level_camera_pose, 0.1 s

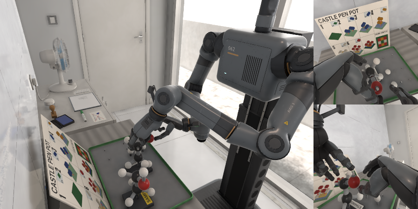R -6 528 727, -76 49 -42, -64 -46 61, 38, tips 17 21 123, 26 75 125, 6 74 125, -13 40 67. L -44 494 654, 2 89 46, 77 -31 56, 96, tips 17 13 122, 29 -103 125, 6 -107 125, -13 -40 67. Base. Camera 1481, 1 47 88, 100 -2 0
R498632432424549458436454561038t500500500i500500500m500500500r500500500 L489624414502589546577469556096t500500500i500500500m500500500r500500500 B500500500

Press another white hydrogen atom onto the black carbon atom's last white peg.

R493637437430556455429449549040t500498500i500501500m500501500 L489624413i501496498
